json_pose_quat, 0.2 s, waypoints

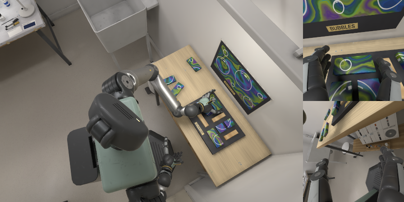R 240 -18 -2, 44 72 -53, 33 -68 -66, 126, tips 0 -75 145, 23 74 147, 0 74 147, -23 74 147. L 592 172 56, 84 18 -52, 12 -98 -15, 118, tips 0 69 145, 23 -67 147, 0 -66 147, -23 -67 146. Base. Camera 184 -127 1221, 1 34 -94, 96 -27 -9
{"right": {"position": [0.240, -0.018, -0.002], "rotation": [0.395, -0.873, -0.060, -0.281], "gripper": 0.126, "thumb": [0.000, -0.075, 0.145], "index": [0.023, 0.074, 0.147], "middle": [0.000, 0.074, 0.147], "ring": [-0.023, 0.074, 0.147]}, "left": {"position": [0.592, 0.172, 0.056], "rotation": [0.097, -0.870, -0.015, -0.483], "gripper": 0.118, "thumb": [0.000, 0.069, 0.145], "index": [0.023, -0.067, 0.147], "middle": [0.000, -0.066, 0.147], "ring": [-0.023, -0.067, 0.146]}, "base": [0.000, 0.000, 0.000]}

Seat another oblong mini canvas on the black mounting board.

{"right": {"rotation": [0.394, -0.873, -0.061, -0.281]}, "left": {"position": [0.575, 0.187, 0.073], "rotation": [0.074, -0.870, 0.026, -0.486], "gripper": 0.122, "thumb": [0.000, 0.071, 0.145], "index": [0.023, -0.069, 0.146], "middle": [0.000, -0.069, 0.146], "ring": [-0.023, -0.069, 0.146]}}
